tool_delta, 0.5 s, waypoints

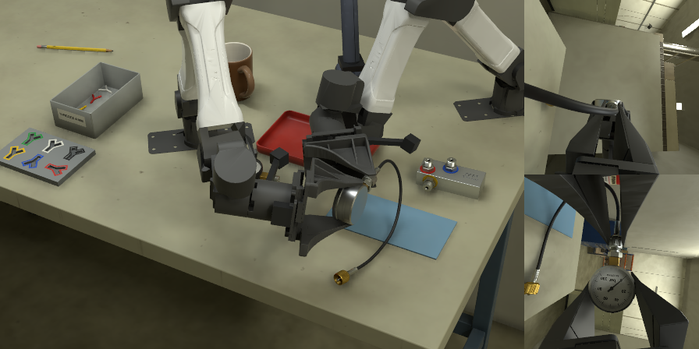R 106 829 980, 99 14 -11, 16 -95 28, 62. L 141 832 1038, 7 -11 -99, -6 -99 11, 19. Camera 969, -2 62 78, 100 3 0

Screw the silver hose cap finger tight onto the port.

R500500500500500500495 L500500500498500503521
